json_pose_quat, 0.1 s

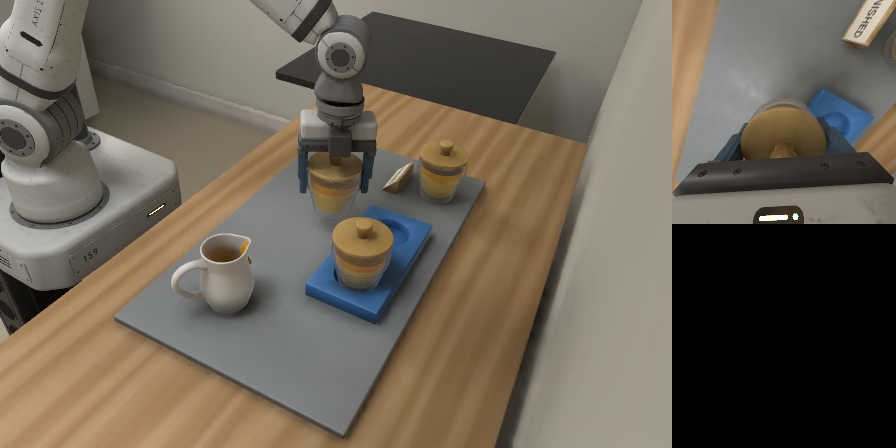R 518 182 902, -1 0 -100, 82 58 -1, 87. Camera 856 -452 1394, -36 69 -62, 86 50 6
{"arm": {"position": [0.518, 0.182, 0.902], "rotation": [0.002, -0.460, -0.888, 0.003], "gripper": 0.087}}

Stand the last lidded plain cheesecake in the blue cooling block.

{"arm": {"position": [0.573, 0.191, 0.912], "rotation": [0.000, -0.460, -0.888, 0.002], "gripper": 0.077}}
